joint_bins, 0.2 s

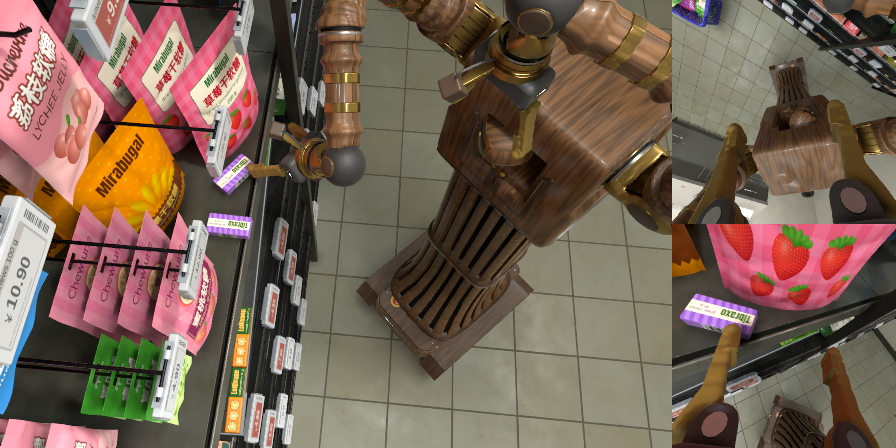R joints 140 16 37 107 -81 -92 143, 473 -289 1326, 16 -77 -62, -98 -19 -1, 100. L joints 162 6 69 71 -20 -106 62, 300 7 1599, 0 0 -100, 0 -100 0, 100. Torso joints 628. Camera 715 194 2208, -24 -31 -92, -77 64 -1

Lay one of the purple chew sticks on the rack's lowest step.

121 123 132 110 128 124 118 255 128 128 128 128 128 128 128 255 129
